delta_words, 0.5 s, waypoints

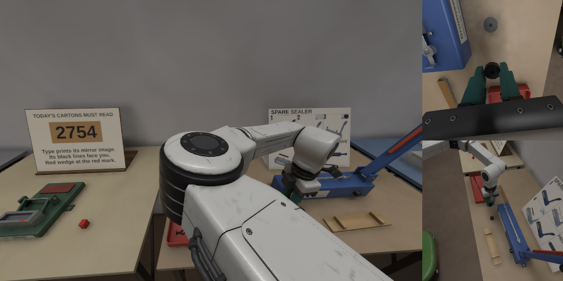R 265 424 292, 0 100 0, 14 0 -99, 25. Base. Camera 509, 0 54 84, 100 0 0

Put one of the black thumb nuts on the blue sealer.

R right 30 up 40 away 70 ccw 10 close 25 B500501500
